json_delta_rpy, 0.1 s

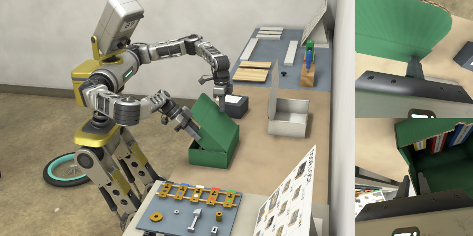R 450 -142 137, 71 -3 -71, 8 100 4, 24. L 509 53 166, 0 0 -100, 4 100 0, 0. Base. Camera 833 -1592 989, -27 85 -46, 96 28 -6

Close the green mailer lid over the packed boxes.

{"right": {"position": {"x": -4.8, "y": 0.6, "z": 4.0}}}
